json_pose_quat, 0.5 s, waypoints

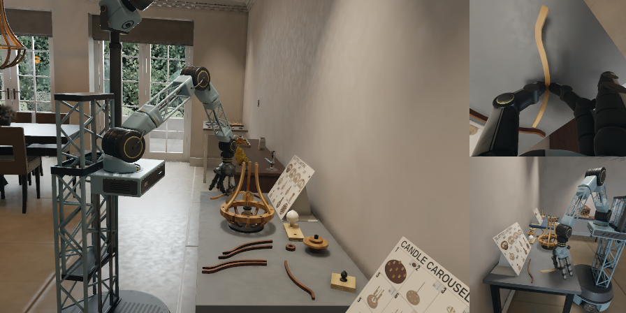R 437 592 47, 1 0 -100, -75 66 0, 4, tips 0 -16 175, 30 105 172, 0 12 177, -30 105 172. Base. Camera 655 -1475 674, -8 98 -20, 99 10 5
{"arm": {"position": [0.437, 0.592, 0.047], "rotation": [0.003, -0.412, 0.911, -0.001], "gripper": 0.004, "thumb": [0.000, -0.016, 0.175], "index": [0.030, 0.105, 0.172], "middle": [0.000, 0.012, 0.177], "ring": [-0.030, 0.105, 0.172]}, "base": [0.000, 0.000, 0.000]}

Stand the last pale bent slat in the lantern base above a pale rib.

{"arm": {"position": [0.452, 0.627, 0.049], "rotation": [0.005, -0.706, 0.708, 0.001], "gripper": 0.000, "thumb": [0.000, -0.006, 0.171], "index": [0.030, 0.109, 0.169], "middle": [0.000, -0.001, 0.172], "ring": [-0.030, 0.096, 0.176]}}
